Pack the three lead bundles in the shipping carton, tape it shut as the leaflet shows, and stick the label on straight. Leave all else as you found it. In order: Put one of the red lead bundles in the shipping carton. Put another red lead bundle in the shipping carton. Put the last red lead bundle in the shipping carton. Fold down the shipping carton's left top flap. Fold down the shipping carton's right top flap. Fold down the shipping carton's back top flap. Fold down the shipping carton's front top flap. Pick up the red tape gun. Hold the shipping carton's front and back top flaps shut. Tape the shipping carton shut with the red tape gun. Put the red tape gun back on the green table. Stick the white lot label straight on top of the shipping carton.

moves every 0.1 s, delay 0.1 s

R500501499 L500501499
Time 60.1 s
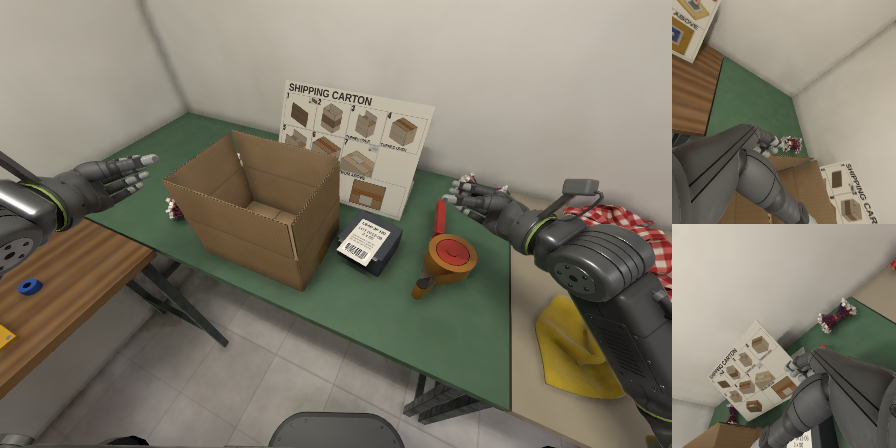C549 R553574335415510552551540576080t513490603i518589604m503589605r489590602l476588586e611604242 L427559337564512576572457446081t513510603i518411604m503411605r489410602l476412586e379585239

R500498499 L500498499
R500492499e500491500 L500492499e500491500
R500482500e500482501 L500482500e500481501
R500473500e500473501 L500473500e499473501
R500467499e501469503 L500467499e499467502
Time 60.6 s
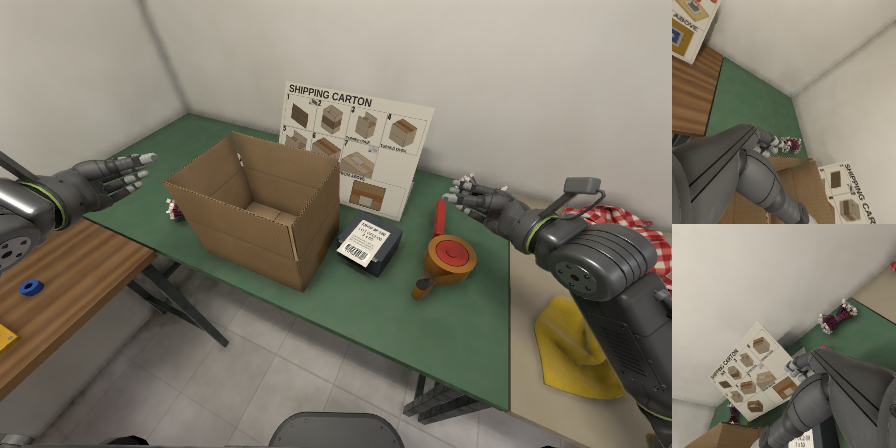C549 R552573335415510552551540576080t513490603i518589604m503589605r489590602l476588586e611604242 L426558337564512576572457446081t513510603i518411604m503411605r489410602l476412586e379585239

R500467499e501469503 L500467499e499467502
R500469499e501470501 L500469499e499469501
R500473500e500472499 L500473499e500472500
R500479500e498474495 L500478499e502476497
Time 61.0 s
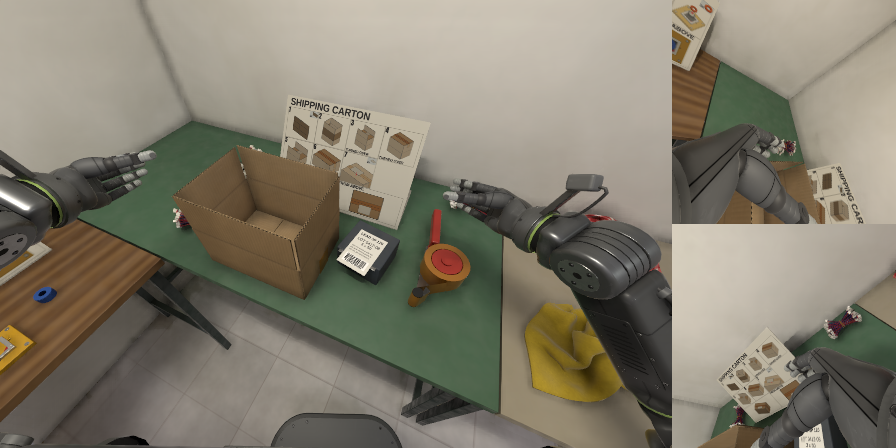C549 R552572335415511552551540576080t513490603i518589604m503589605r489590602l476588586e611603243 L426557337564512576572457446081t513510603i518411604m503411605r489410602l476412586e379583240

R500487499
hold
R500499499
hold
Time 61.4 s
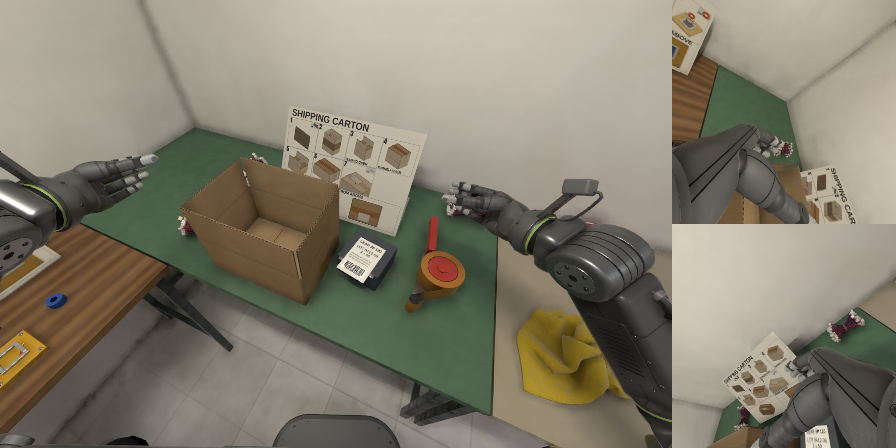C548 R552574335415510552551540576080t513490603i518589604m503589605r489590602l476588586e611605242 L426559337564512576572457446081t513510603i518411604m503411605r489410602l476412586e380585239

hold
B501502498
B506508494
B513516487
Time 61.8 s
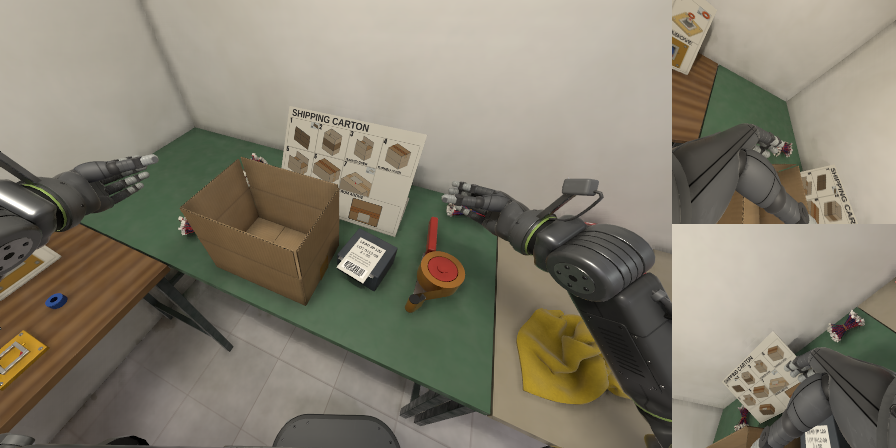C549 R552574335415510552551540576080t513490603i518589604m503589605r489590602l476588586e611605242 L426559337564512576572457446081t513510603i518411604m503411605r489410602l476412586e379585239

L498502502 B520525480
B526534473
B532541467
B536546462
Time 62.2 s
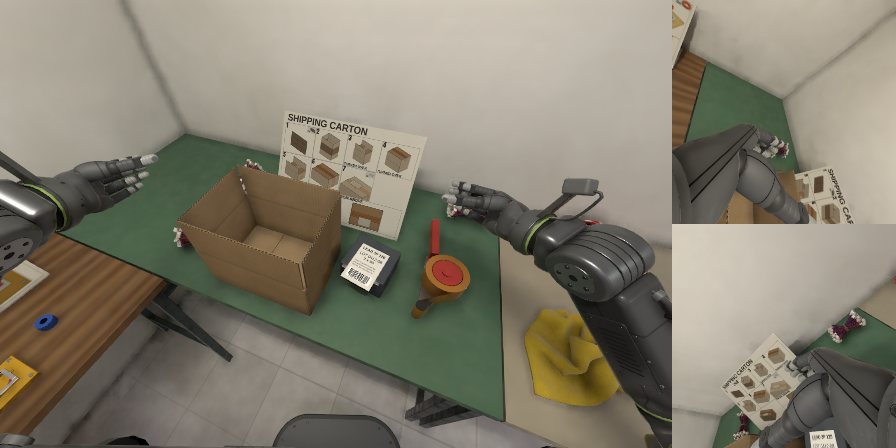C548 R552574335415510552551540576080t513490603i518589604m503589605r489590602l476588586e610605243 L426559337564512576572457446081t513510603i518411604m503411605r489410602l476412586e379585240

B540550459
B543553457
B545555455
B545555454
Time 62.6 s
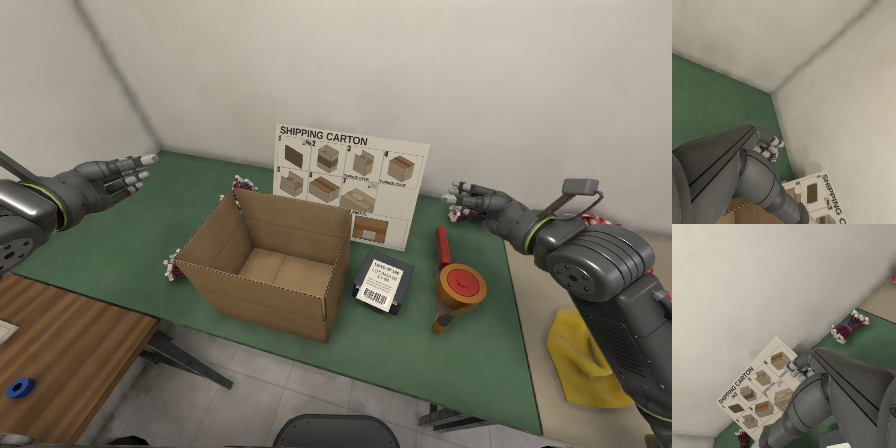C548 R552574335415510552551540576080t513490603i518589604m503589605r489590602l476588586e611605243 L426559337564512576572457446081t513510603i518411604m503411605r489410602l476412586e379585240

B543554456
B541551459
B537547462
B533541466
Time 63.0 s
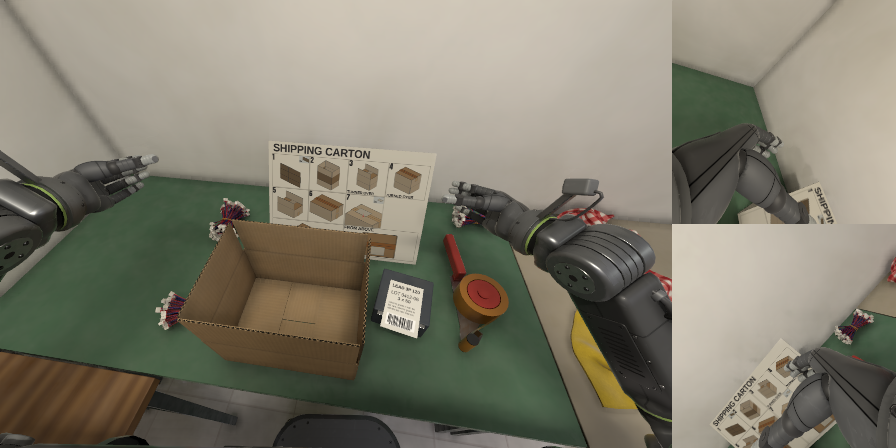C549 R552574335415511552551540576080t513490603i518589604m503589605r489590602l476588586e611604242 L427559337564512576572457446081t513510603i518411604m503411605r489410602l476412586e380585239

R502501499 B527535472
B521527478
B514518485
B507509492
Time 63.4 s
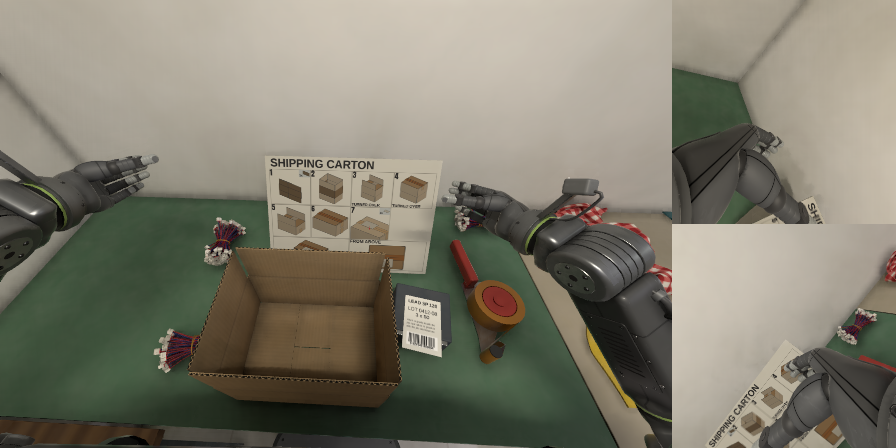C549 R553574335415511552551540576080t513490603i518589604m503589605r489590602l476588586e611604242 L427559337564512576572457446081t513510603i518411604m503411605r489410602l476412586e380585240

hold
hold
hold
hold
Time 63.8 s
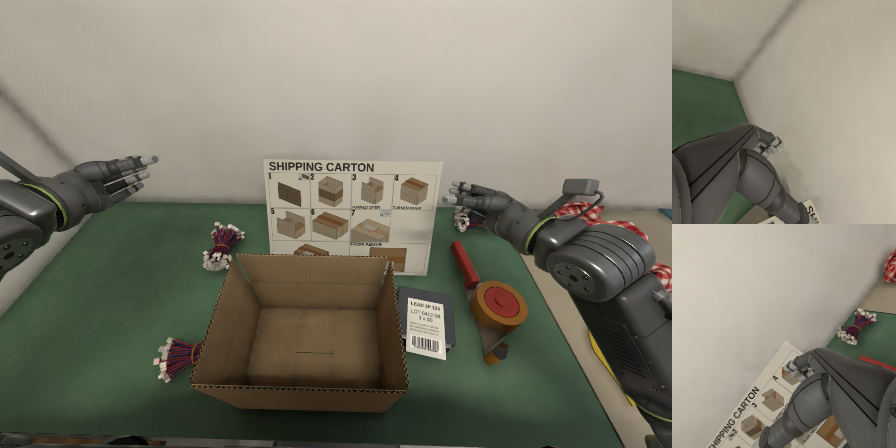C548 R552574335415510552551540576080t513490603i518589604m503589605r489590602l476588586e611604243 L426559337564512576572457446081t513510603i518411604m503411605r489410602l476412586e379585240

R510509508500498492500t500501500i500499500m500499500r500499500l500499500 L498496509507502505500t500499500i500501500m500501500r500501500l500501500
R521517516500495483500t500506501i500494501m500493500r500493500l500495503 L497490517515504510500t500494501i500506501m500507500r500507500l500505503
R533526524500493474500t500511501i500493501m500488500r500489500l500492504 L496484526523506516500t500489501i500507501m500512500r500512500l500508504
R539532530500491469500t500508501i500493501m500495500r500494500 L496482530528507520500t500492501i500507501m500505500r500506500
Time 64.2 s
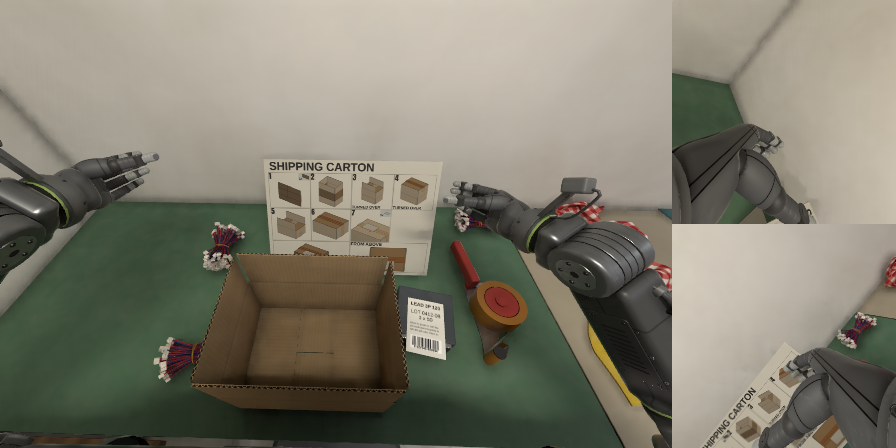C549 R556577338415519549553535578079t513493604i518585605m503585605r490585602l476585587e615599243 L426557340565509575573467441079t513507604i518415605m503415605r489414602l476415587e380585240

R542534532500491466500t500505500i500495500m500495500r500495500l500498501 L497484530529508523500t500495500i500505500m500505500r500505500l500502501
R543535533500490464500t500504500i500497500m500499500l500499501 L499487528529509526500t500496500i500503500m500501500l500501501
R544536533500490464500t500515501i500493501m500495500 L503491524527510528500t500485501i500507501m500505500
R544536534500490463500t500503500i500499500m500499500 L505496521526510529500t500497500i500501500m500501500
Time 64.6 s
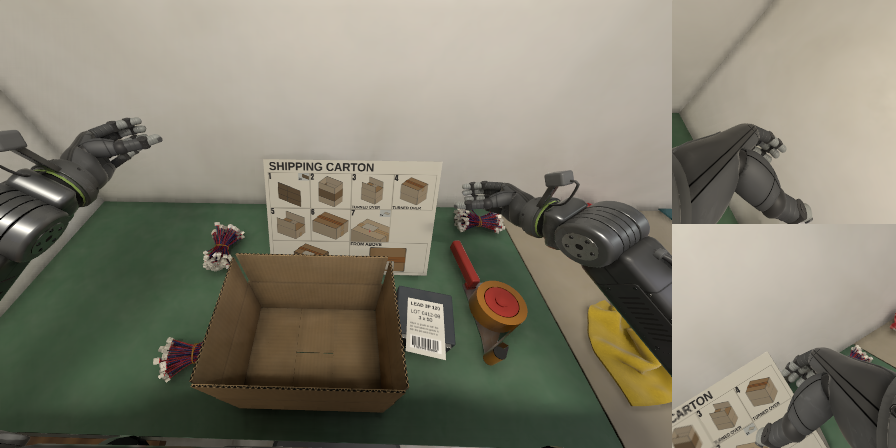C549 R567587346421545542553518583065t513501605i518579605m503579605r490579602l476581589e621590245 L425552349570503572572500430066t513499605i518421605m503421605r489421602l476419589e380586243

R544537534500490463500t500497500 L508501518524510530500t500503500
R543537534500490463500 L510506515522510531500
R543537534501490463500 L512511513521511533500
R542538533501491463500 L514515511519512533500
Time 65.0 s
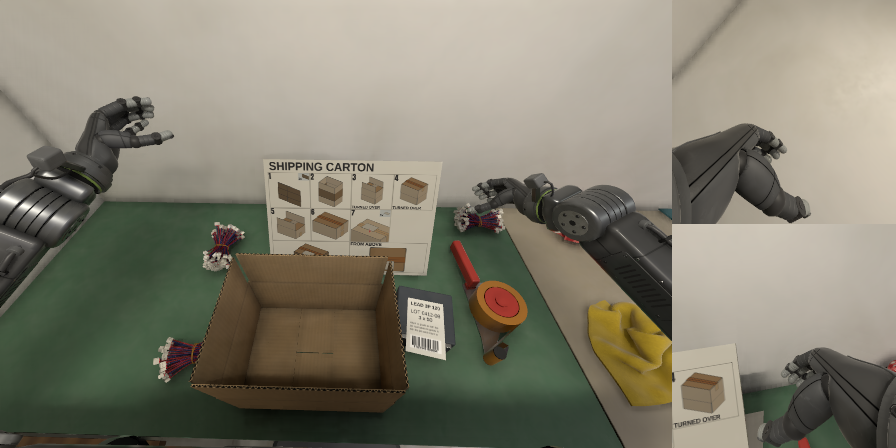C549 R584601358443576532545496589063t513502605i518577606m503578605r490578602l477578591e622584254 L428552356576510564554545429063t513498605i518423606m503422605r489422602l477422591e379583247

R541538533501491463500 L514520509518513534500
R540538533500491464500 L514525507516513534500
R537536531500491466500 L513531506515514534500
R534534529500491468500 L512535505514515534500e497483516
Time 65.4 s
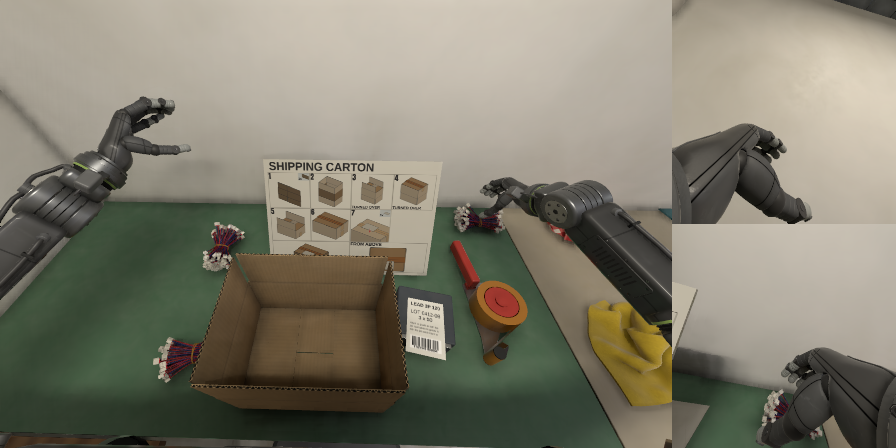C549 R598613369473592528530480593064t513501605i518578605m503578605r490578602l477578591e618586262 L433558359577527557523573436064t513499605i518422605m503422605r489422602l477422591e378578252

R530529525501492472500 L510539503512516535500e499485517
R524525521501493476500 L508543502511517535500
R516516513501496484500 L505547500509517535500
L503550499507518535500
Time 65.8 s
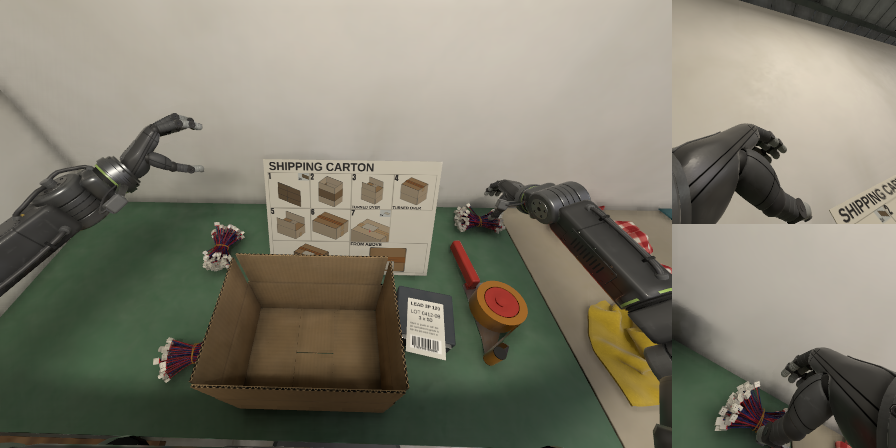C549 R608622376496596527516474595064t513501605i518578605m503578605r490578602l477578591e615587267 L436569360574545551488583445064t513499605i518422605m503422605r489422602l477422591e378575256

R502504502 L499553498506519535500
L495555497504519535500
R499501500500500499500 L490557496503520534500
L486557495501520534500
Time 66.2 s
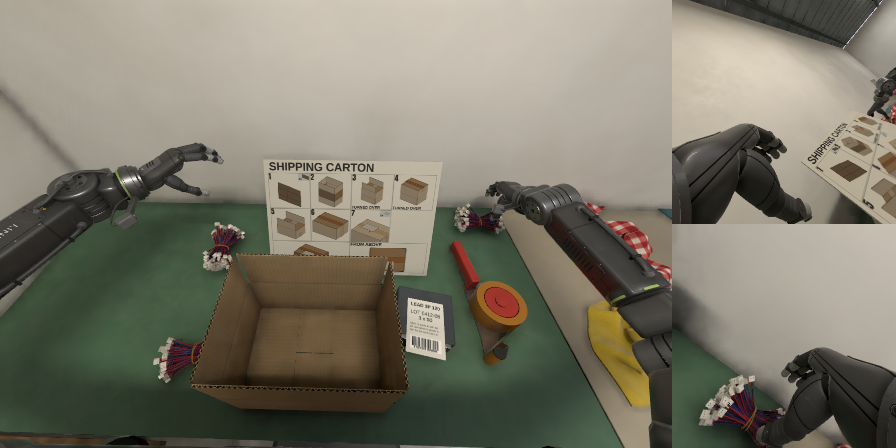C549 R610624378503596527513473595064t513501605i518578605m503578605r490578602l477578591e614588269 L436587360562567542448574458064t513499605i518422605m503422605r489422602l477422591e379574262

L480557493499521534500
R500500499 L476557492497521534500
L473555491496520532500
L473551491495519530500
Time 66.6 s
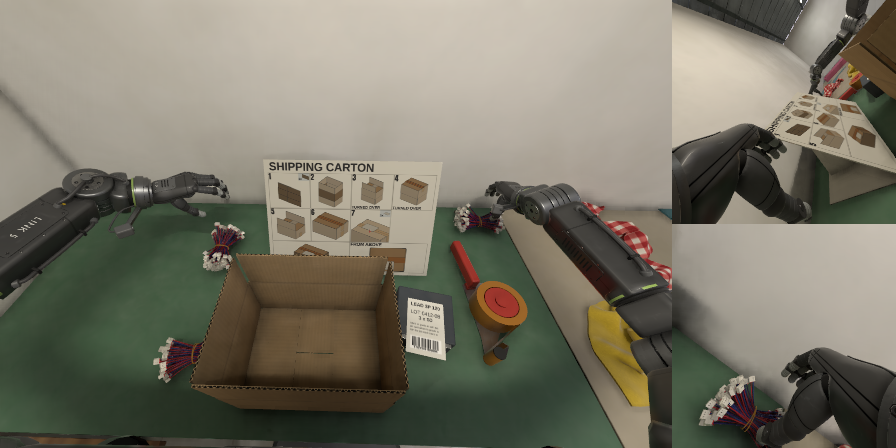C549 R610624378504596527513473595064t513501605i518578605m503578605r490578602l477578591e614588269 L429608357538588529414545477064t513499605i518422605m503422605r489422602l477422591e383574270

L475544492495516526500
R500500499 L479536493496513522500
L486524495497509515500
hold
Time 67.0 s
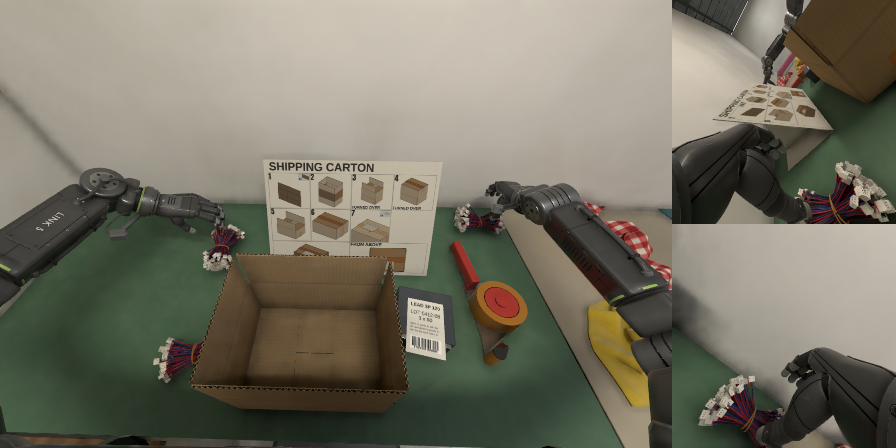C549 R610624378504596527513473595064t513501605i518578605m503578605r490578602l477578591e614588269 L422621355519596520403521491064t513499605i518422605m503422605r489422602l477422591e385575274

hold
hold
hold
hold
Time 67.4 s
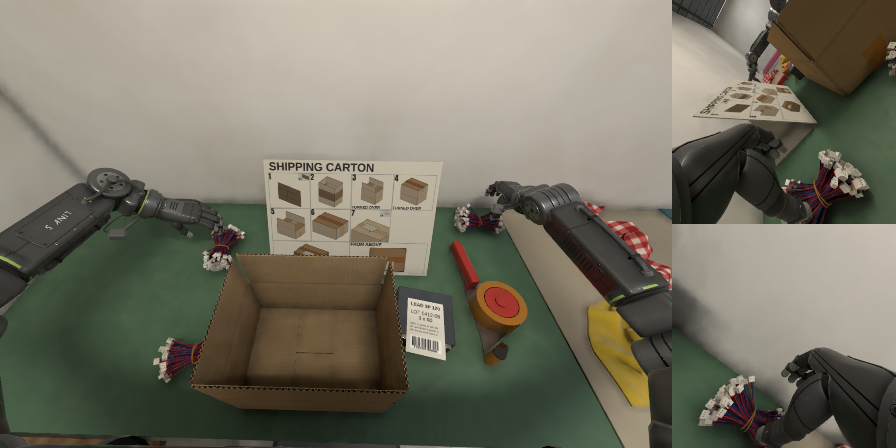C549 R610624378504596527513473595064t513501605i518578605m503578605r490578602l477578591e614588269 L420624355513598518401514495064t513499605i518422605m503422605r489422602l477422591e386575275

hold
hold
R500501498 L501501499
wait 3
R501511503500501500500 L501511500
R501522506500502500500 L503523501500499500500
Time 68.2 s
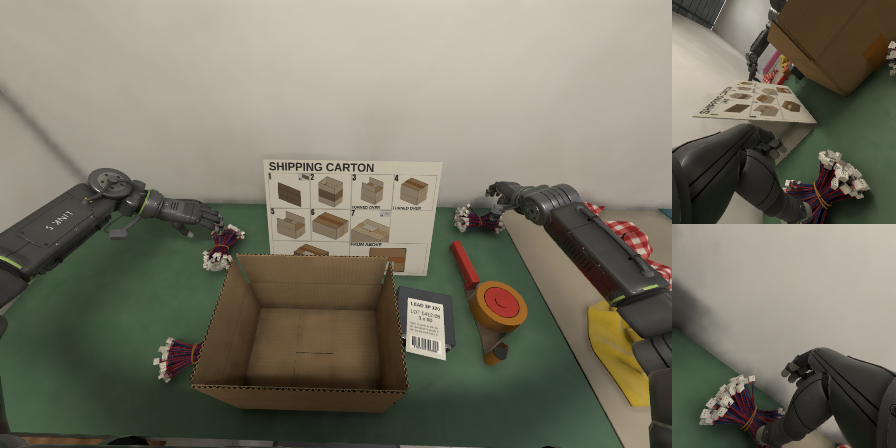C549 R610624377504596527513473595064t513501605i518578605m503578605r490578602l477578591e614588269 L420624355513598518401514495064t513499605i518422605m503422605r489422602l477422591e386575275

R501534510 L505535503500498500500
R502539512500503500500 L506540504
R502539511 L505540504
R502537510 L505538504
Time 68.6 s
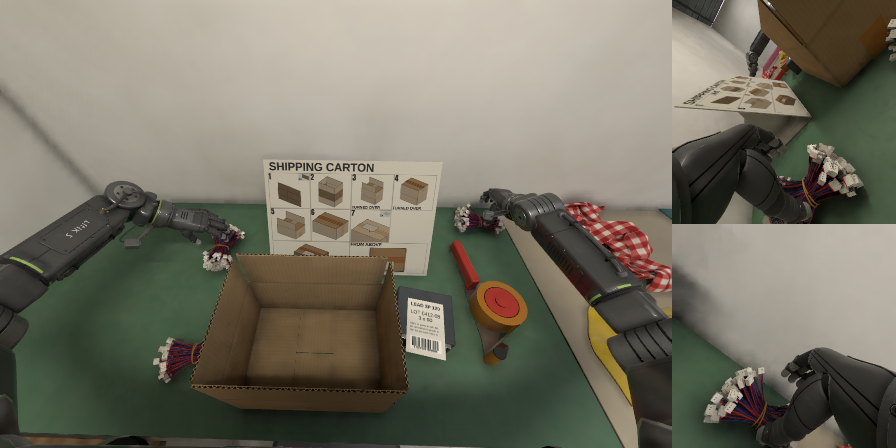C549 R611634381504596527515473595064t513501605i518578605m503578605r490578602l477578591e610591271 L421634356513598518401514493064t513499605i518422605m503422605r489422602l477422591e388579277

R501533508 L504534504
R501529507 L504529504
R501524506 L503524503
R501519504 L502519502
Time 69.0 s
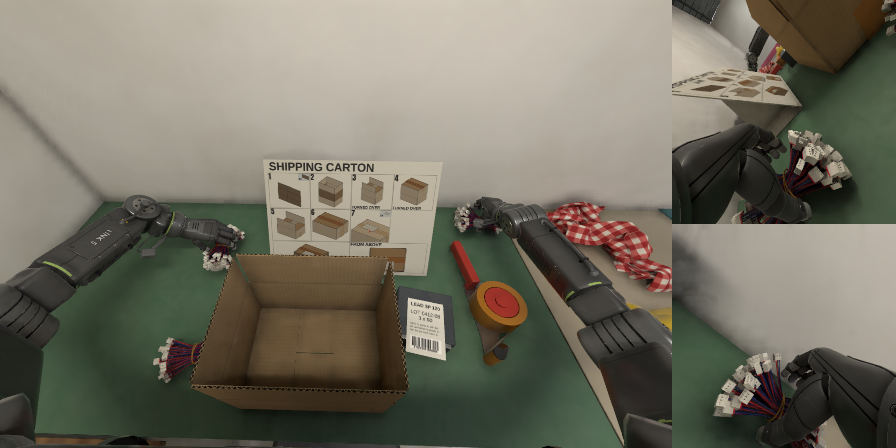C549 R611644384504596527516473595064t513501605i518578605m503578605r490578602l477578591e605595276 L423645357513598518401514493064t513499605i518422605m503422605r489422602l477422591e392584280

R500512503 L502513501
R500507501
hold
L500501499500499500500
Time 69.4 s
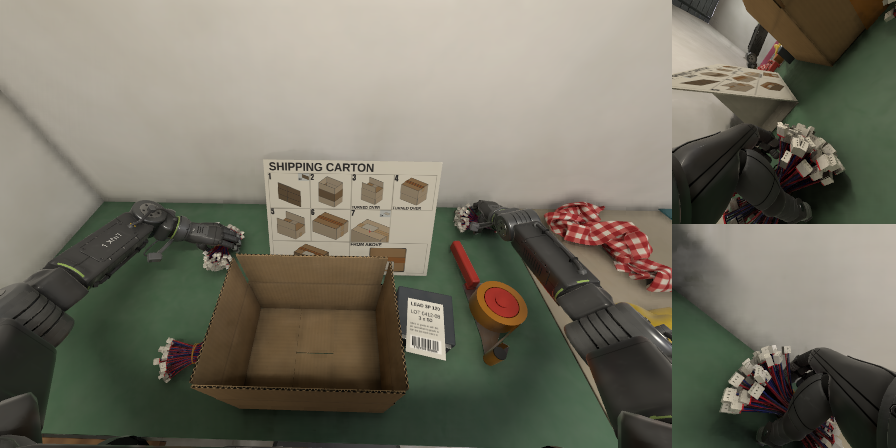C549 R611648385505596527516473595064t513501605i518578605m503578605r490578602l477578591e602596278 L423649358512598518401514493064t513499605i518422605m503422605r489422602l477422591e395586281

hold
hold
hold
Rt500504500i500495500m500494500r500495500l500494501 Lt500496500i500505500m500506500r500505500l500506501
Rt500509500i500489500m500489500r500489500l500488501 Lt500491500i500511500m500511500r500511500l500512501
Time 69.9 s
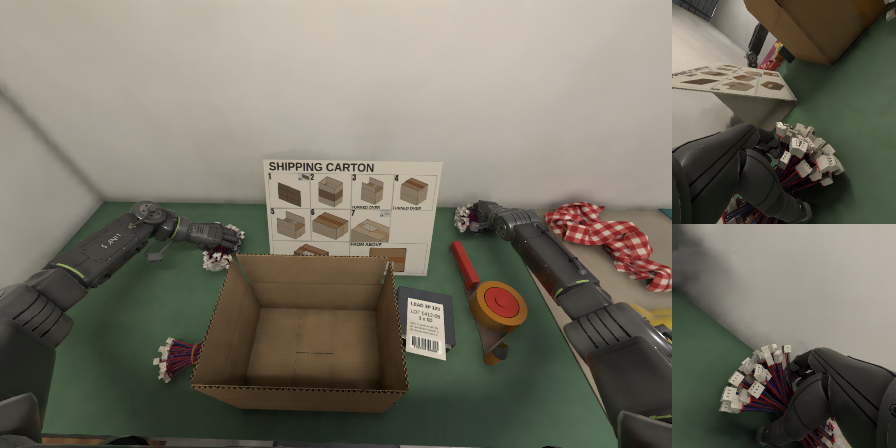C549 R611648385505596527516473595063t513501605i518577605m503578605r490578602l477578591e602596278 L423649358512598518401514492064t513499605i518422605m503422605r489422602l477422591e395586281

Rt500510500i500489500m500488500r500488500l500488501 Lt500490500i500511500m500512500r500512500l500512501
Rt500509500i500489500m500488500r500488500l500504499 Lt500491500i500511500m500512500r500512500l500509499
Rt500509500i500488500m500488500r500488500l500509499 Lt500503500i500512500m500512500r500512500l500508499
Rt500509500i500489500m500489500r500489500 Lt500501500i500504500m500503500r500505500l500503500
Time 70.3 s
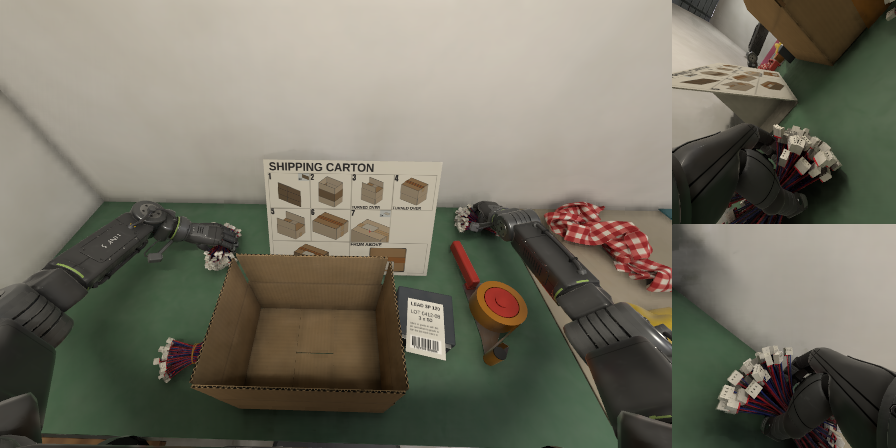C549 R611648385505596527516473595039t513512605i518564606m503563605r490564602l477572592e602596278 L423649358512598518401514492040t513489605i518436606m503437605r489436602l477436592e395586281

Rt500497500i500500499m500495500r500497500 Lt500492499i500500499m500498499l499500500
Rt500504499i500497499m500500499r500498499 Lt501479497i500500499m500498499l500498500
Rt500513497i500493498m500500499r500497499l500499500 Lt501477496i500505499m500501499l499500500
Rt501522495i500489498m500498498r500498499 Lt501483496i500509498l500502500
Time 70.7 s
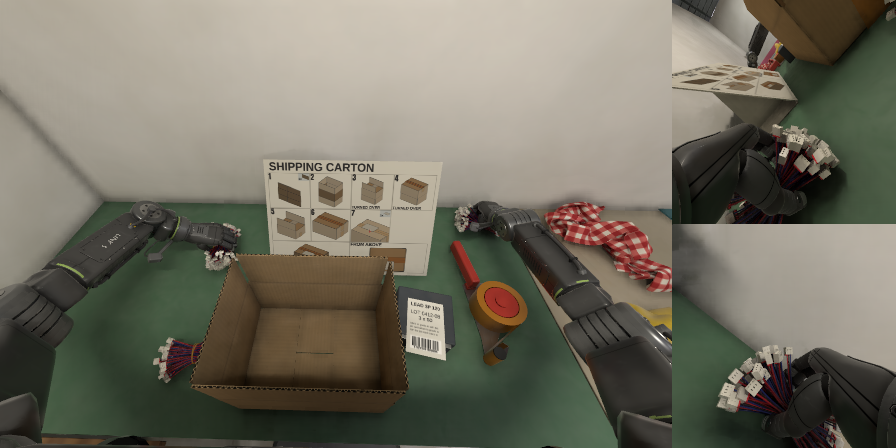C549 R612648385505596527516473595034t513511605i518560605m503556605r490559603l477576591e602596278 L423649358512598518401514492036t513486605i517437605m503438605r489440602l477436592e395586281

Rt501521495i500488497m500497499r500497499 Lt500483496i500516497m500507499r500504499
Rt500510498i500490498r500496499l500499500 Lt499487498i500514498m500505500
Rt500502500i500495499m500496500r500495499 Lt499491498i500510499m500503500r500503499
Rt499497502i500497500r500499500 Lt499489498i500508499
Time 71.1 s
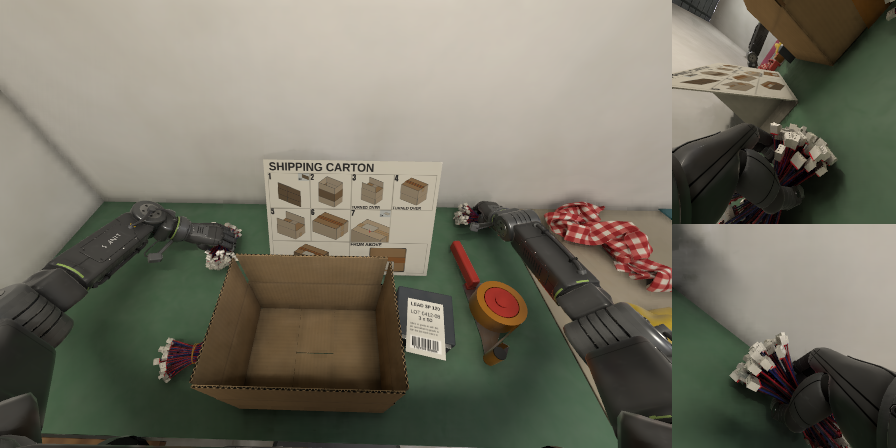C549 R611648385505596527516473595009t514530601i517550603m503554604r490557602l477574592e602596278 L423649358512598518401514492029t514483604i517439605m503444604r490440602l478435592e395586281

Rt499501501i500497500l500499500 Lt499487498
hold
Rt500505499i500497500m500497500 Lt500485497
R500497499t500503499r500499500l500499500 L500498499
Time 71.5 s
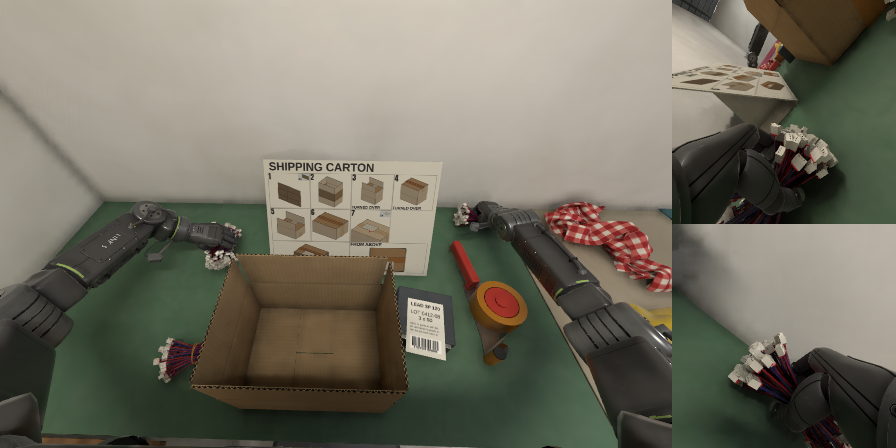C549 R611648385505596527516473595009t513528603i517548604m503551604r490556602l477573592e602596278 L423649358512598518401514492030t513484604i517440605m503444604r490441602l478436592e395586281

R500492499t500501500i500498500m500498501e501492500 L500492499e500492500
R500485499t500498501i500499500e501484500 L500485499t499485497i501509499m500501500l498503500e500485500
R500477499t500497501i500500501e501477500 L500477499e500477500
R500470498e502474499 L500471499t499484497e499473500
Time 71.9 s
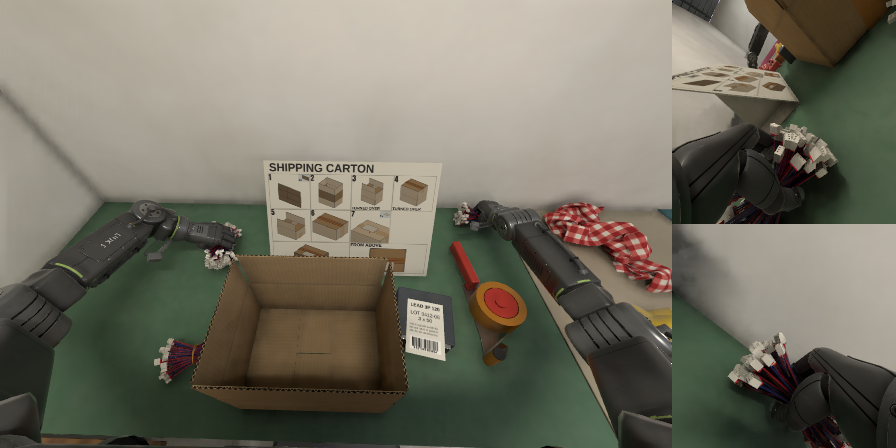C549 R611648385505596527516473595008t513527603i517548604m503548605r490556602l477572592e602595278 L423648358512598518401514492029t513484604i517440605m503444604r490440602l478436592e394586281

R500467499i500499500e502472499 L500468499t500482496i500511498l499504500e498471499
R500469499r500501500e501472499 L500469499e499471499
R499471499e500472500 L500471499e499472500
R499474499e499473500 L500473499l498504500e501473500
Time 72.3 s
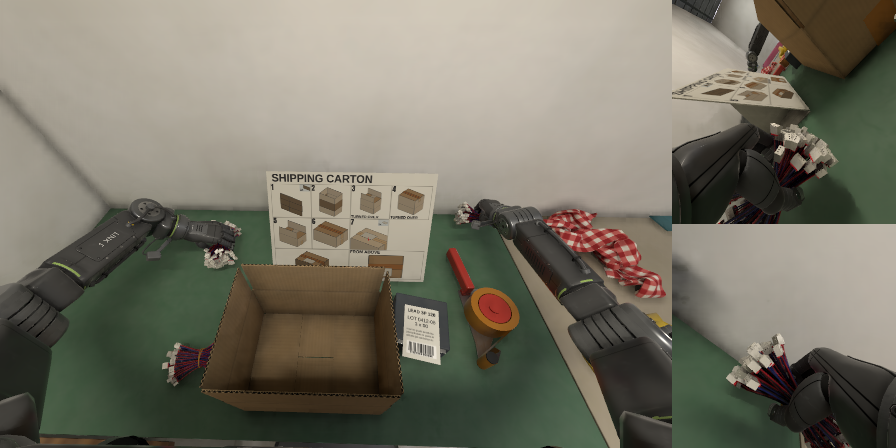C549 R612646385505596527516473595011t513525604i517548605m503548605r490556602l477572592e603594278 L423647358512598518401514492029t513484604i517440605m503444604r490440602l478436591e394584280

R499473499e499472500 L500473499e501472500
R500473499t499500500e499471500 L500473499e501472500
R500471499e500471500 L500472499e500471500
R500472499e500472500 L500473499e500472500
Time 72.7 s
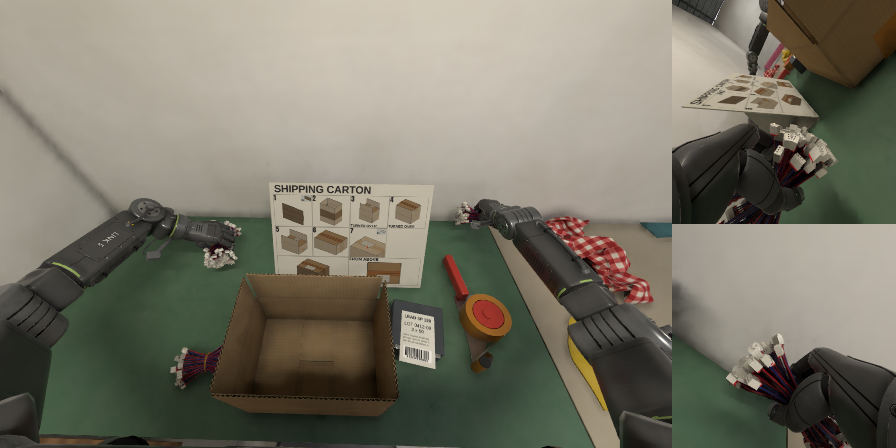C549 R611646385505596527516473595011t513524604i517548605m503548605r490557602l477572592e603594278 L423647358512598518401514492029t513484604i517440605m503444604r490440602l477437591e394584280

R500472499e500473500 L500472499e500472500
R500474499e499473500 L500473499e501473500
R500472499t500499500i500501500e500472500 L500472499e500472500
R500473499e500472500 L500473499e500473500
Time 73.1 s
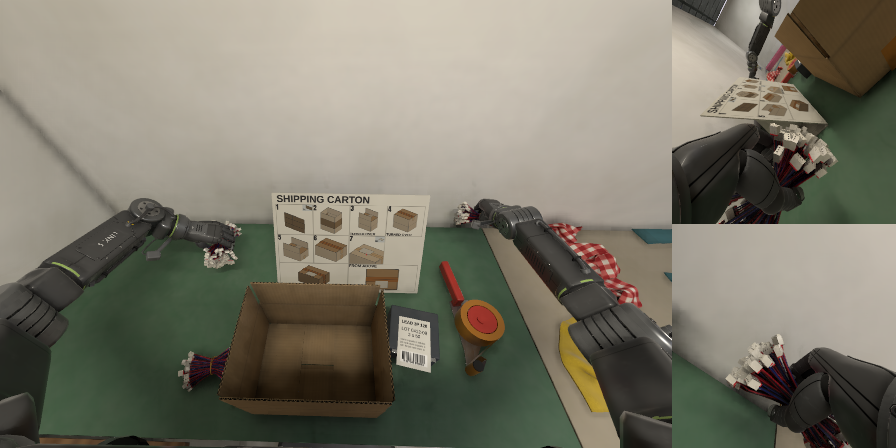C549 R611646385505596527516473595011t512524604i517548605m503548605r490557602l477572592e603595278 L423647358512598518401514492029t513484604i517440605m503444604r490440602l477437591e394585280

R500473499e500473500 L500474499e500473500
R500474499e500474500 L500474499t499482496l498504500e501474500
R500475498i500499500e499474500 L500475499e501474500
R500475498e499473500 L500474499e501474500
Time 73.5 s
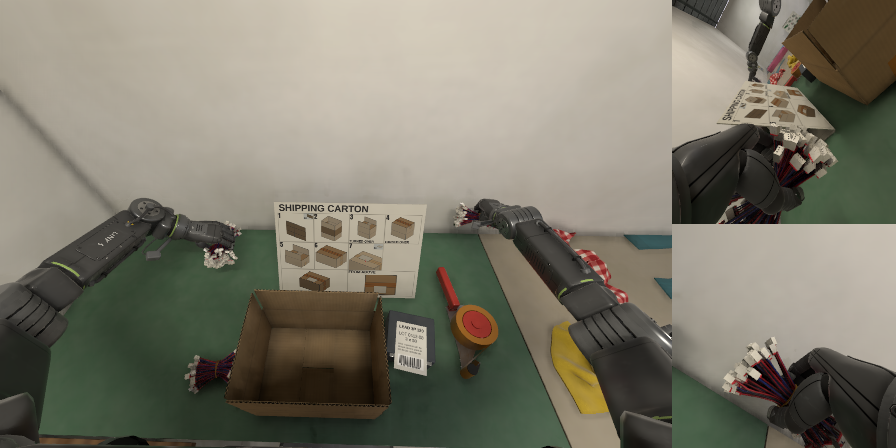C549 R611646385505596527516473595013t512523604i517549605m503548605r490557602l477572592e603595278 L423647358512598518401514492029t513484604i517440605m503444604r490440602l477437591e394585280

R500476498e498473501 L500476499e502474501
R500480499e497475502 L500480499e503477501
R500487499e497483502 L500487498e503484501
Re498491501
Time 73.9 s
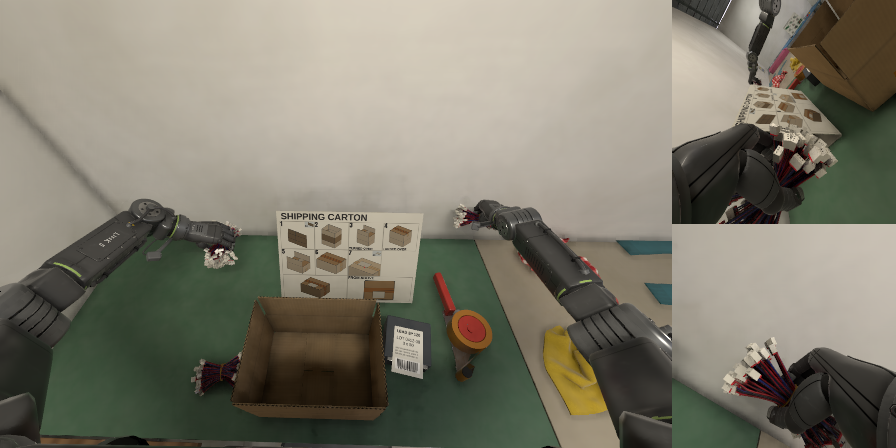C549 R611647385505596527516473595013t512522604i517549605m503548605r490557602l477572592e602595278 L423648358512598518401514492029t513484604i517440605m503444604r490440602l477437591e394586281

L500498499
hold
hold
hold
hold
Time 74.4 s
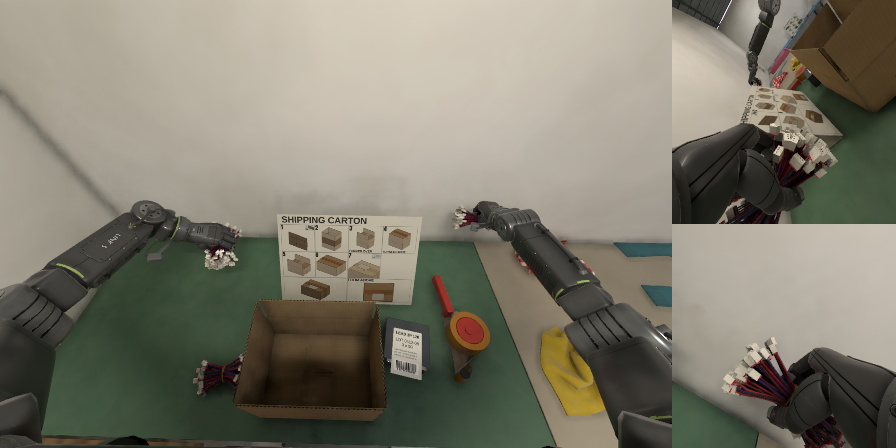C549 R611648385505596527516473595013t512522604i517549605m503548605r490557602l477572592e602596278 L423649358512598518401514492029t513484604i517440605m503444604r490440602l477437591e395586281

B496500502
B483500507
B467501514
Lt498482496 B454501520
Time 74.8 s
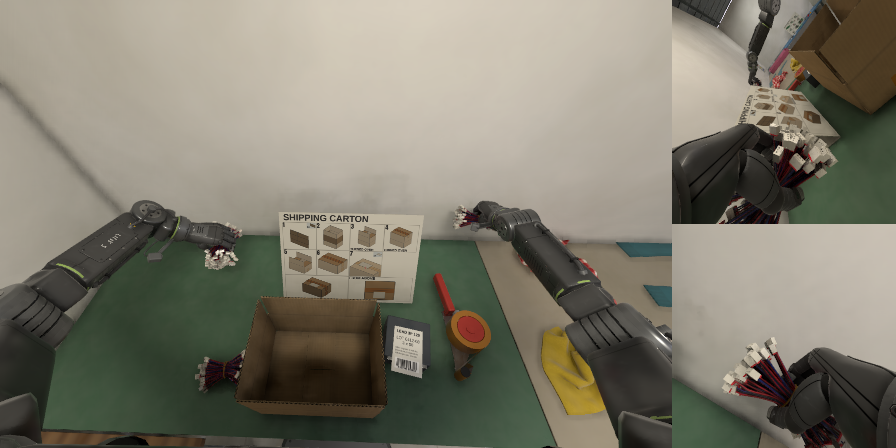C549 R611649383505596526516473595013t512522604i517549605m503548605r490557602l477572592e602595275 L423649357512598518401514492029t513484604i517440605m503444604r490440602l477437591e394586278

B450500522
L499499497501500500500 B454500521
B466500515
B483501507
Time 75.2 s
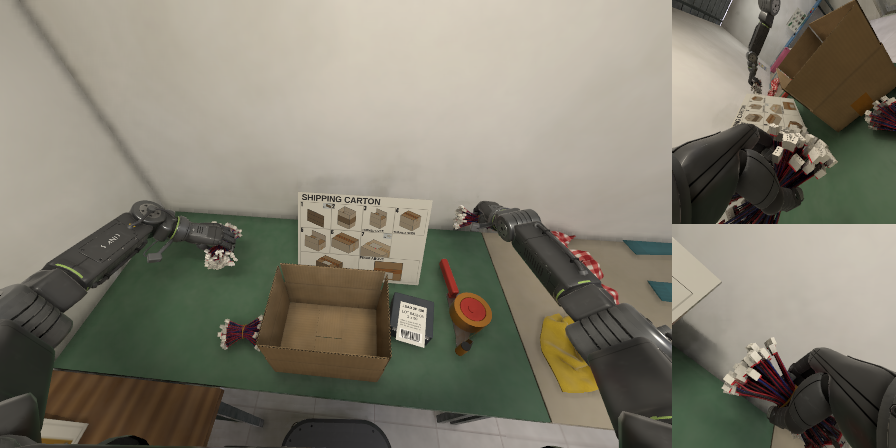C548 R612647385505596527516472595013t512522604i517548605m503548605r490557602l477572592e603596281 L423648359512597519401514492029t512484604i517440605m503444604r490440602l477437591e395586285

hold
hold
hold
hold
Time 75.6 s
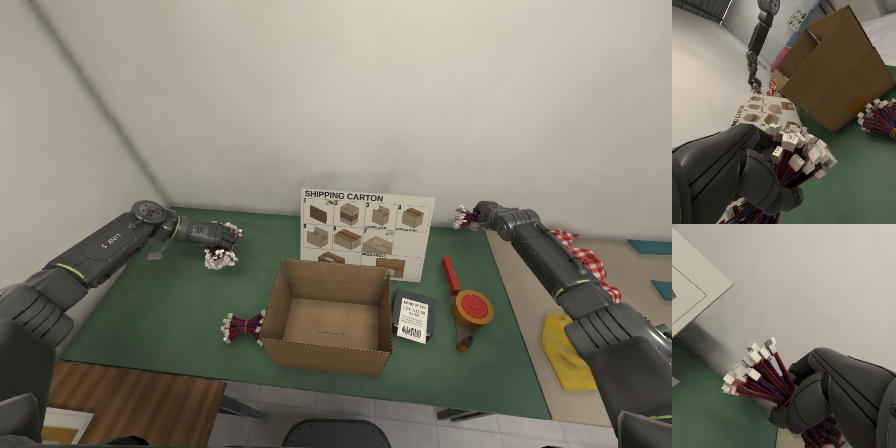C549 R611648384505596527516473595013t512522604i517548605m503548605r490557602l477572592e602596277 L423649358512598518401514492029t512484604i517440605m503444604r490440602l477437591e395586280

hold
hold
hold
hold
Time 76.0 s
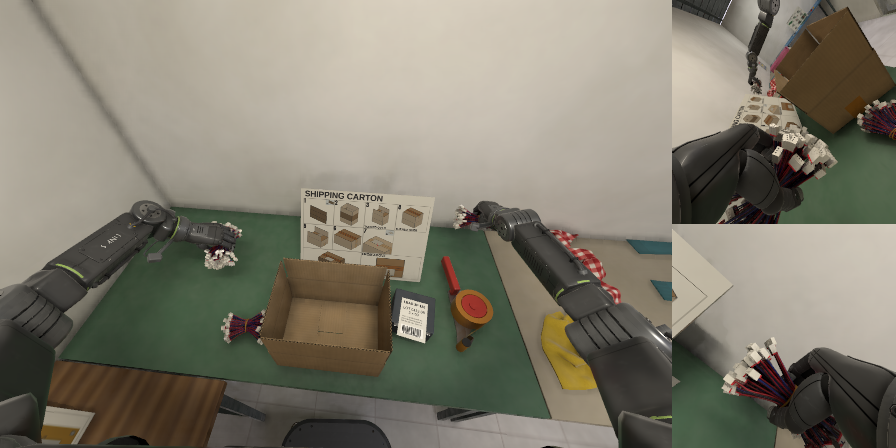C549 R611648385505596527516473595013t512522604i517548605m503548605r490557602l477572592e602596278 L423648358512597519401514492029t512484604i517440605m503444604r490440602l477437591e395586281

hold
hold
L500500498
hold
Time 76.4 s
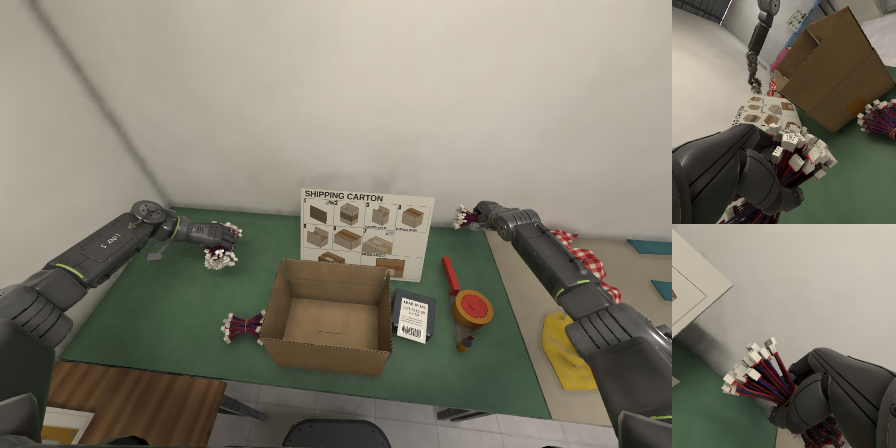C549 R611648385505596527516473595013t512522604i517548605m503548605r490557602l477572592e602596278 L423648358512597519401514492029t512484604i517440605m503444604r490440602l477437591e395586281

hold
Rt501503500i500499500 L512489493501500498500i501511497l497504500
Rt501508499i500496499m500499500 L524478486503501496500
Rt501513497i500493498m500497499r500499500l500499500 L538468479504501495500
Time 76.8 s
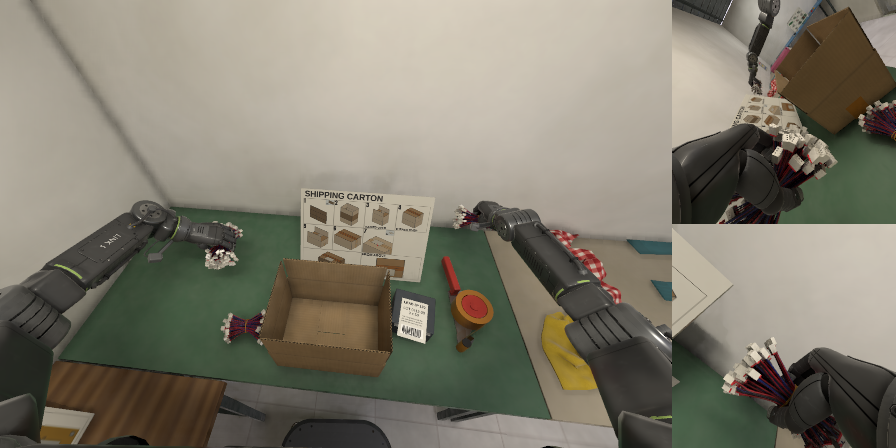C549 R611648385505596527516473595012t513523604i518548605m503548605r490557602l477572592e602596278 L426646357514597520401515492029t512484604i517441605m503444604r490440602l477437591e393585278

Rt501514496i500492497 L547464474504501494500
Rt500510498i500494498 L555465472503501494500
Rt500505499i499496499m500499500 L559467471
Rt499500500i500499500m500501501 L562471470500501496500t499482496i501509498
